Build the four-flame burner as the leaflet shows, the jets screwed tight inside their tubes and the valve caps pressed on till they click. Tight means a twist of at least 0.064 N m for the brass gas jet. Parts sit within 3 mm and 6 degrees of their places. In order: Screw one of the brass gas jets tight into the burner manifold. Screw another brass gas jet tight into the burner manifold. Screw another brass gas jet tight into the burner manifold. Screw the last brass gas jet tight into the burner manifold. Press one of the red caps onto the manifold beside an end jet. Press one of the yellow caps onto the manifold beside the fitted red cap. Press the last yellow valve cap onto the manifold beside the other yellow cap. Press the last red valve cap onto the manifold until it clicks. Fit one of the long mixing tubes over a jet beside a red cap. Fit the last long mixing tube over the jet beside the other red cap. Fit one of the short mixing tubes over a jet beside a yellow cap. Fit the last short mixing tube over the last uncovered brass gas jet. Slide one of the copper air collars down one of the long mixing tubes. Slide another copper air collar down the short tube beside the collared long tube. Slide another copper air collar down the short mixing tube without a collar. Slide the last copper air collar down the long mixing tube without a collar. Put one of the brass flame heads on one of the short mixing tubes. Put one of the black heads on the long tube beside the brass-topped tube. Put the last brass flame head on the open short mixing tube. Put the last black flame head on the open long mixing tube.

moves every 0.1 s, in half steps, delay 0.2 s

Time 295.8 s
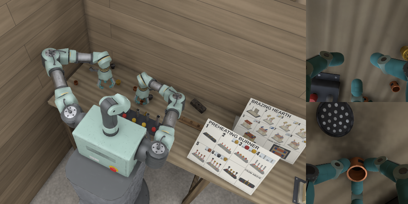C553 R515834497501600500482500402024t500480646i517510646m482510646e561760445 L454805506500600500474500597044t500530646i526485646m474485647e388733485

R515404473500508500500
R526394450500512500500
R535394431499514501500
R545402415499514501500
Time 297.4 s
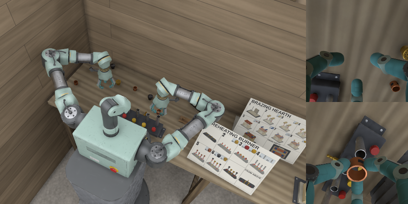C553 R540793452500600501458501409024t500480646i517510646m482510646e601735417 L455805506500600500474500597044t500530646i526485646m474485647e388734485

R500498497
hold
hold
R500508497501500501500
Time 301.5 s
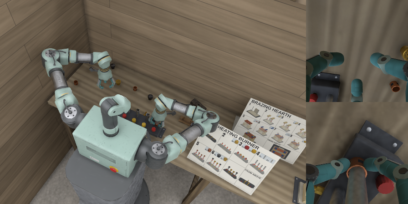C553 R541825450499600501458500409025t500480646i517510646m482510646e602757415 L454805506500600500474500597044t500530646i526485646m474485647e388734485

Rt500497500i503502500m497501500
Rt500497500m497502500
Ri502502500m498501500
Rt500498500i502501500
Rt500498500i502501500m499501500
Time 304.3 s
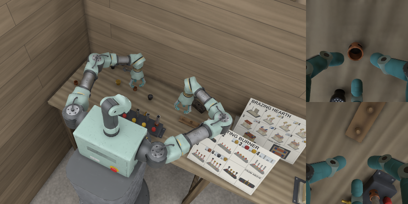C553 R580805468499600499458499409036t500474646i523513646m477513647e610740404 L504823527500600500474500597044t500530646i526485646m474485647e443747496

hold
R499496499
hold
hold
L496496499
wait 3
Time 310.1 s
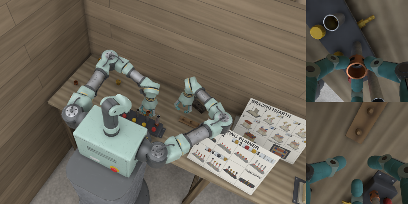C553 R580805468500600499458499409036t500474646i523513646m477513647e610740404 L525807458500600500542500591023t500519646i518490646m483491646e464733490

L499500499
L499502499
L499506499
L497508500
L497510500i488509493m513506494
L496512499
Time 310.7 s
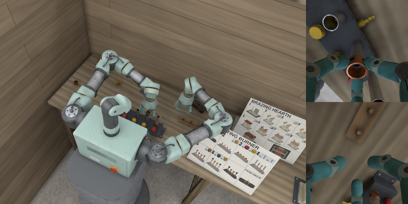C553 R580805468500600499458499409036t500474646i523513646m477513647e610740404 L525808458500600500542500591023t500519646i518490646m483491646e464733490

hold
L497504497
hold
hold
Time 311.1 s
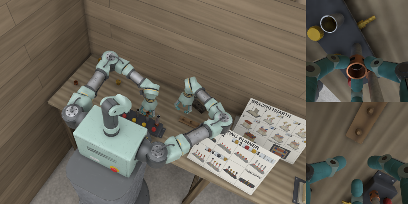C553 R580805468500600499458499409036t500474646i523513646m477513647e610740404 L525810458500600500542500591023t500520646i518490646m483490646e464735490

hold
L497510500
L497526500
L497540500
L497546497
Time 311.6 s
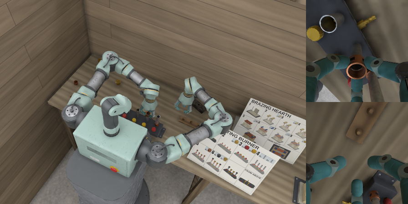C553 R580805468500600499458499409036t500474646i523513646m477513647e610740404 L525810458500600500542500591023t500520646i518490646m483490646e465735490

L497550497
L497550497i487507494m512507494
L497544497
L499536499
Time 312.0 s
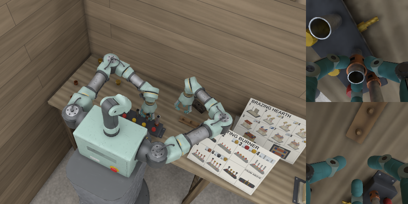C553 R580805468500600499458499409036t500474646i523513646m477513647e610740404 L525818458500600500542500591023t500520646i518490646m483490646e465740490

L496522499
hold
hold
hold
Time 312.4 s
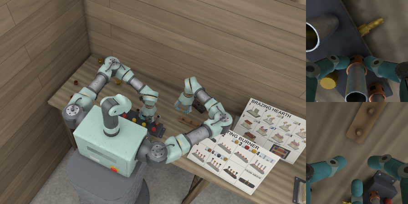C553 R580805468500600499458499409036t500474646i523513646m477513647e610740404 L525824458500600500542500591023t500520646i518490646m483490646e466745490

Lt500495498i494504497m507503497
Lt500499500i499500500m501500500
L499496499t500501500i501499500m499499500
Lt500503500i502499500m498499500
Lt500504500i503499500m497498500
Li503499500
Lt500502500i502499500m497498500
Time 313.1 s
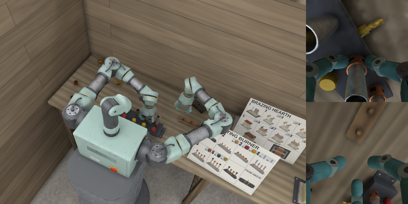C553 R580805468500600499458499409036t500474646i523513646m477513647e610740404 L525825458500600500542500591028t500522646i520488646m481489646e466745490

Lt500502500
Li501499500
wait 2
L497478500
L497456500
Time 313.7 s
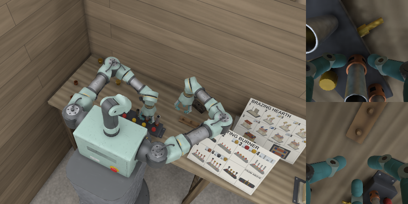C553 R580805468500600499458499409036t500474646i523513646m477513647e610740404 L525825458500600500542500591036t500526646i522487646m478487647e466745490

L497424500
L496404499t500504500i503498500m497498500
L494404506
L491418521
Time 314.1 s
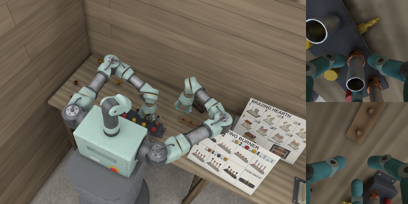C553 R580805468500600499458499409036t500474646i523513646m477513647e610740404 L525818458500600500542500591036t500526646i523487646m477487647e465742490

L484442557
L477462591i501500500
L470480618
L468494630
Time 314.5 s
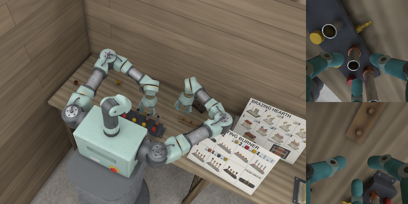C553 R580805468500600500458499409036t500474646i523513646m477513647e610740404 L524805463500600500542500591043t500530646i525485646m475485647e462732491

L468500630501500501500
L470504621
L476504598
L481504573
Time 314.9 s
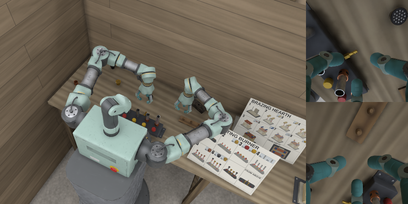C553 R580805468500600499458499409036t500474646i523513646m477513647e610740404 L519804485500600499542501591043t500530646i526485646m475485647e452730493

L488502541
hold
hold
hold
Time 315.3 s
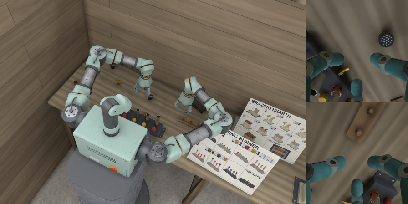C553 R580805468500600499458499409036t500474646i523513646m477513647e610740404 L517805496500600500542501591043t500530646i526485646m475485647e448730494

hold
B499499505
B495494518
B491488537
B487482553
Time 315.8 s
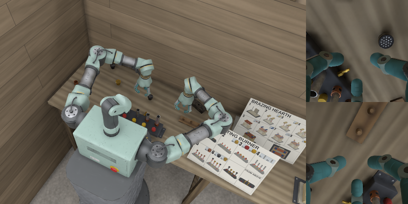C553 R579805468500600499458499409036t500474646i523513646m477513647e610740404 L516805497499600500541500591043t500530646i526485646m475485647e447730494

B485479562
B484479563
B486482557
L498500501 B489487543
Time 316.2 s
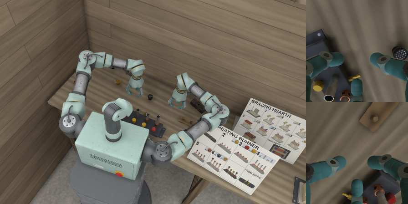C553 R569804475500600500472499404036t500474646i523513646m477513647e609740415 L501805494500600500527500596043t500530646i526485646m475485647e436730482

B494493523
hold
hold
hold
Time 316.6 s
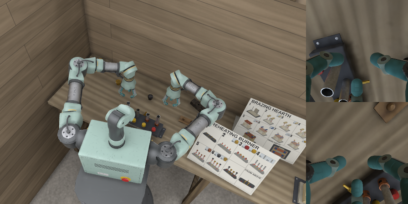C553 R561804478500600499482499402036t500474646i523513646m477513647e606740425 L492805490500600500517500598043t500530646i526485646m475485647e426731470

hold
hold
E504500
E523500
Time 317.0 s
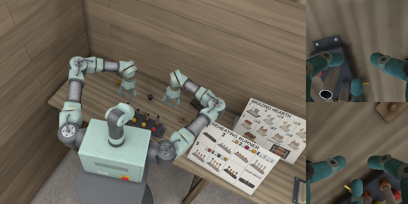C553 R561805479500600499482499402036t500474646i523513646m477513647e606740424 L492805491500600500518500598043t500530646i526485646m475485647e426730470

E555500
L497500499 E590500
E616500
E625500
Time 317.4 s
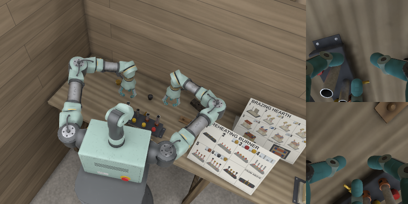C553 R561805478500600499482499402036t500474646i523513646m477513647e606740424 L492805491500600500518500598043t500530646i526485646m475485647e426730470

E615500
E586500
R498498498
hold
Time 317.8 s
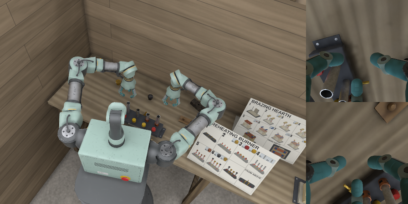C553 R561805478500600499482499402036t500474646i523513646m477513647e606740424 L492805491499600500518500598043t500530646i526485646m475485647e426731470

hold
hold
hold
hold
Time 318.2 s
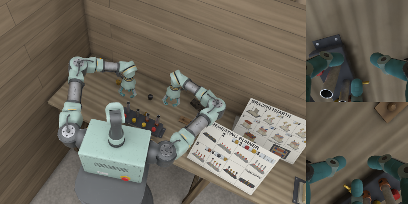C553 R561805478500600499482499402036t500474646i523513646m477513647e606740424 L492805491500600500518500598043t500530646i526485646m475485647e426731470

hold
L480498499
L457500501
L422504503500502500500
L398506505
L377508507500504500500
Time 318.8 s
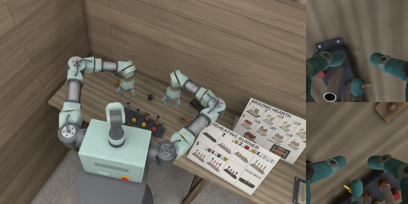C553 R561805478500600499482499402036t500474646i523513646m477513647e606740424 L488805491499600500518500598043t500530646i526485646m475485647e424730470

L367508507
L363510507500504500500
L363510507
L363512505500504500500
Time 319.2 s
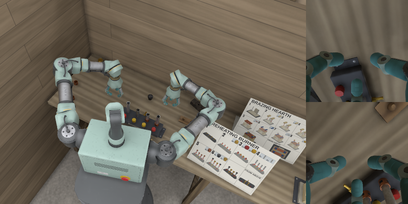C553 R560805478500600499482499402036t500474646i523513646m477513647e606740424 L468807492500600500519500598043t500530646i526485646m475485647e407731467

L365512505
L365514507500504500500
L365514507
L365518507
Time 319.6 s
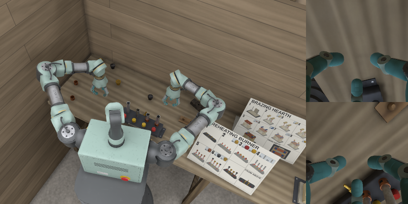C553 R560805478500600499482499402036t500474646i523513646m477513647e606740424 L445809494500600500521500598043t500530646i526485646m475485647e389732459

L365520507500502500500
L367524507500504500500
L369526506
L375534505502504502500
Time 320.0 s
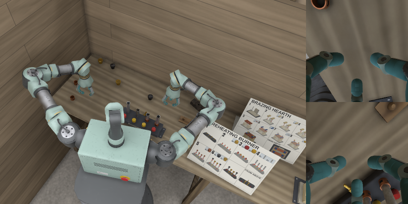C553 R560805478500600499482499402036t500474646i523513646m477513647e606740424 L423812495501600500523500597043t500530646i526485646m475485647e374734450

L388538505e465518466
L416542504
L447538501500502500500
L476526500
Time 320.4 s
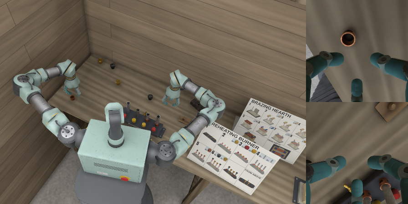C553 R560805478500600499482499402036t500474646i523513646m477513647e606740424 L402819497500600500525500597043t500530646i526485646m475485647e365738441

hold
L498500498
hold
hold
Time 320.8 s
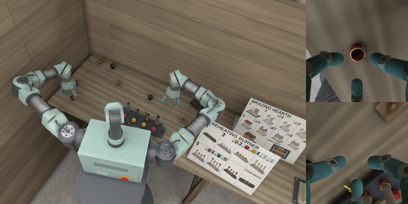C553 R560805478500600499482499402036t500474646i523513646m477513647e606740424 L397823497500600500526500597043t500530646i526485646m475485647e363740439

hold
L502496498
L504496499
L507494497
L505496497
hold
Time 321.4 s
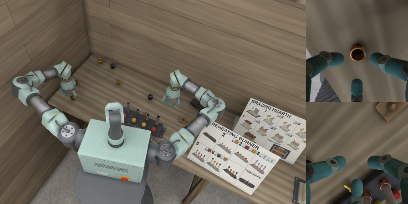C553 R560805478500600499482499402036t500474646i523513646m477513647e606740424 L397823497500600500526500597043t500530646i526485646m475485647e363740439

hold
L500502498500514500500t500498500i498501500m502501500
L500506500500532500500t500497499i496502499m504503499
L498514500500552500500t500498500i498501500m501501500
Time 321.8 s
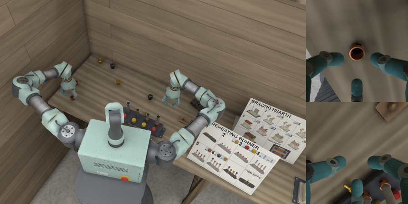C553 R560805478500600499482499402036t500474646i523513646m477513647e606740424 L397823497500600500526500597043t500530646i526485646m475485647e363740439

L498516500500564500500t500497499i496502499m504502499
L498520500502570500500t500501500i501500500m500499500
L498520500502572500500t500500501i501500501m499499501
L498522498502570500500t500501501m498499501
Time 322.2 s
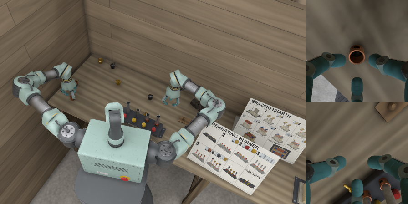C553 R560805478500600499482499402036t500474646i523513646m477513647e606740424 L397826497500600500552500585036t500527646i522487646m478487646e364741440

L500522498500562502500
L500528498500544502500
L500530498t500496500i496502500m504503500
L501522496t500495500i495503500m505503500
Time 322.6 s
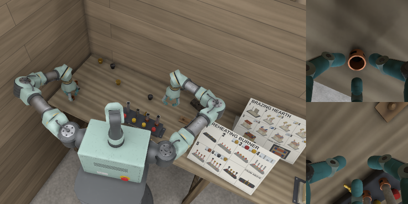C553 R560805478500600499482499402036t500474646i523513646m477513647e606740424 L397829498500600500579500562039t500528647i524487647m477486647e364742441

L502510498t500495500i495503500m505503500
Lt500495500i495503500m505503500
Lt500495500i495503500m505503500
Lt500499500i499500500m505503500
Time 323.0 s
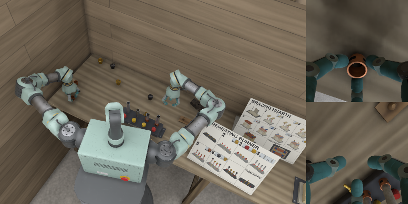C553 R560805478500600499482499402036t500474646i523513646m477513647e606740424 L397834498500600500585500553028t500522647i519489647m481489647e365744442

Lt500496498i494503497m506503497
Lt500492496i489506494m510506494
Li488507494
hold
Li490507495
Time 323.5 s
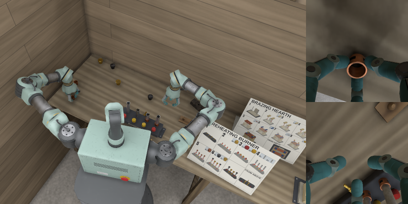C553 R560805478500600499482499402036t500474646i523513646m477513647e606740424 L397834498500600500584500554024t500521647i518490647m483491647e365744442

hold
hold
L501480494
L506462489500498500500
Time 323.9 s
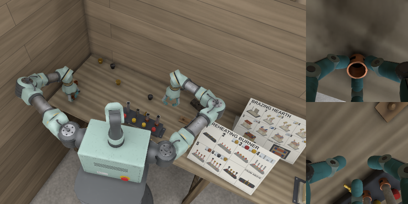C553 R560805478500600499482499402036t500474646i523513646m477513647e606740424 L397834498500600500584500554024t500521646i518490647m484491646e365744442

L520450465500494500500e487472483
L539446440500490500500e483472479
L559444415500486500500e480472474
L575442407500484500500e487478482
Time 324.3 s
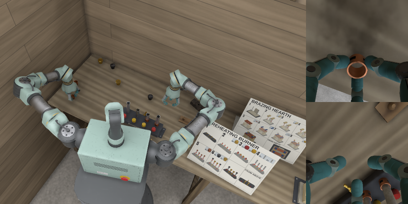C553 R560805479500600499482499402036t500474646i523513646m477513647e606740424 L398830496500600500584500554024t500521647i518490647m484491646e364742441

L589442408500484500500e497476493
L598442413500482500500t500490496i488508494m511506495
L607446419498482500500t500491497i489507495m510505496
L612446426498482500500t500490496i488508494m511505495
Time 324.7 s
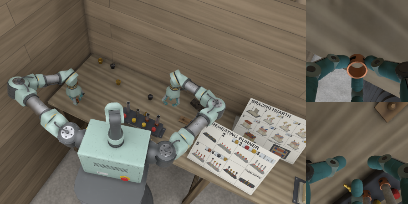C553 R560805478500600499482499402036t500474646i523513646m477513647e606740424 L411820480500600501578500562024t500521646i518490647m484491646e361737436

L619450433498482500500i486509493m512507494
L622452438498482500500t500489495i486509492m513507493
L625456445500482500500t500490495i487508493m512507494
L628458451500482498500t500492497i490507495m509505496
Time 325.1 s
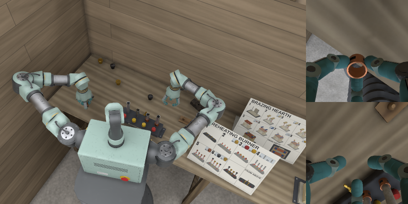C553 R560805478500600499482499402036t500474646i523513646m477513647e606740425 L429811469499600501571500570024t500521647i518490647m484491646e366733441

L631462458500482498500e610478578
L632464462498482498500e621476574
L635468469498482500500e630482571
L636472475498482500500e637488562
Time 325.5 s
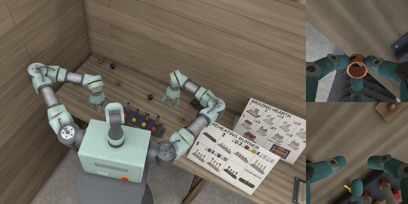C553 R560805478500600499482499402036t500474646i523513646m477513647e606740425 L451805461500600501564500577024t500521647i518490647m484491646e381730454

L639476485500482500500
L639480494500482498500
L639484504500482498500
L638490512500482498500
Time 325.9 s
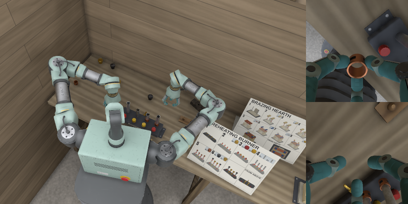C553 R561805478500600499482499402036t500474646i523513646m477513647e606740425 L471801457499600500556501583024t500521647i518490647m484491646e403726465

L632498523500484500500
L622506531500484498500
L595508535500488498500
L566508530500490498500t500490496i489508495m510506495
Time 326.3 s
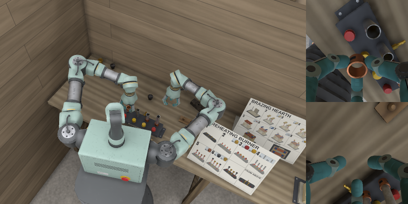C553 R561805478500600499482499402036t500474646i523513646m477513647e606740424 L497799460499600500546501589024t500521647i518490647m484491646e427727469

L533504518t500489495i487508493m511506494
L513502508t500488495i486509493m512507494
Lt500492496i490507495m508505496
L498498498502500498500
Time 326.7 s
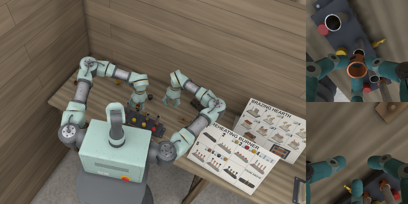C553 R561805478500600499482499402036t500474646i523513646m477513647e606740424 L509801465499600499542501591024t500521646i518490647m484491646e440729470

hold
hold
hold
L498508500
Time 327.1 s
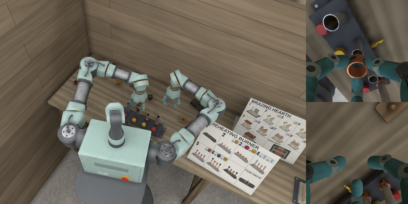C553 R561805478500600499482499402036t500474646i523513646m477513647e606740424 L509801465500600500542500591024t500521646i518490647m484491646e440729470

L498518500
L498528500500500502500
L498528498
L498520498
hold
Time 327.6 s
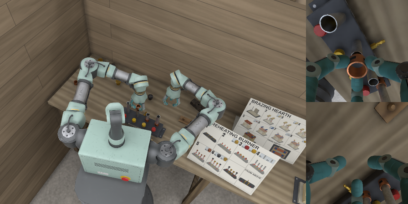C553 R561805478500600499482499402036t500474646i523513646m477513647e606740424 L509804465500600500542500591024t500521646i518490647m484491646e440731470

hold
L496498497
hold
hold
hold
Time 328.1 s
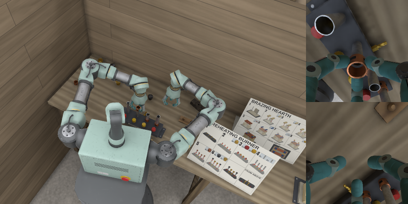C553 R561805478500600499482499402036t500474646i523513646m477513647e606740424 L509807465499600500542500591024t500521646i518490647m484491646e441733470

hold
L496498499
L494498499
hold
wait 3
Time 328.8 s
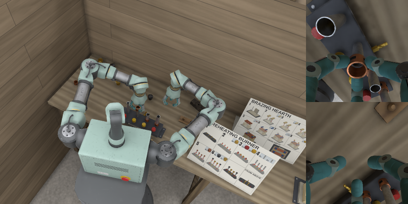C553 R561805478500600499482499402036t500474646i523513646m477513647e606740424 L509807465499600500542500591024t500521646i518490647m484491646e441733470

L498498498
L500502498
L500504498m507505497
L500508498
L498510498
L498512498
L496512497t501490496i488508494m509505496
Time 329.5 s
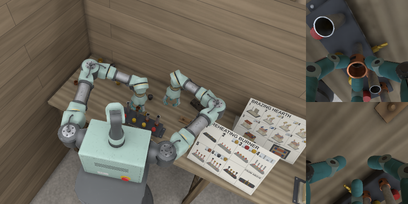C553 R561805478500600499482499402036t500474646i523513646m477513647e606740424 L509808465499600500542500591024t500521646i518490647m483491646e441733470

L498496498t501489496i487509493m511505495
Lt501489496i486509493m512506494
L498486498t501489496
hold
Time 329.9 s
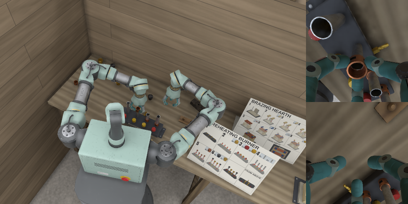C553 R561805478500600499482499402036t500474646i523513646m477513647e606740424 L509810465499600500542500591024t500520646i518490647m483491647e441735471

hold
hold
Lt501492497i490507495m507504497
L496502497t501492497
